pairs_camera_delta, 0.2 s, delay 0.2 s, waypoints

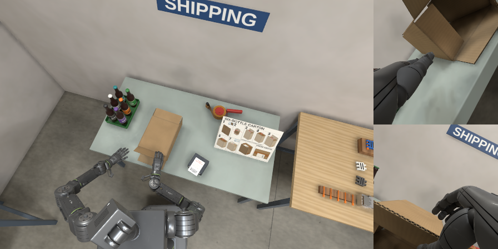R -208 217 1463, -12 -37 92, 24 -91 -34, 49, tips 13 9 104, 17 70 105, 3 70 105, -11 70 102, -23 72 92. L -485 258 1603, 8 18 98, -64 76 -9, 25, tips 46 -87 63, 22 -121 82, 4 -129 86, -15 -121 82, -34 -103 71. Base. Camera 2370, 0 -40 -91

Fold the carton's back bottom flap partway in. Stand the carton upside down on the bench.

R: position x=-8 y=+4 z=-37 rotation rx=+1.3 ry=+0.3 rz=-0.2 thumb thumb_x=+0 thumb_y=+0 thumb_z=+0 index index_x=+0 index_y=+0 index_z=+1 middle middle_x=+0 middle_y=-1 middle_z=+0 ring ring_x=+0 ring_y=+0 ring_z=+0 little little_x=+0 little_y=+0 little_z=-1 | L: grip=+1 index index_x=+0 index_y=+0 index_z=+0 middle middle_x=+0 middle_y=+0 middle_z=+0 ring ring_x=+0 ring_y=+0 ring_z=+0 little little_x=+0 little_y=+0 little_z=+0 | base forward=+0 left=+0 turn_left=+0.0
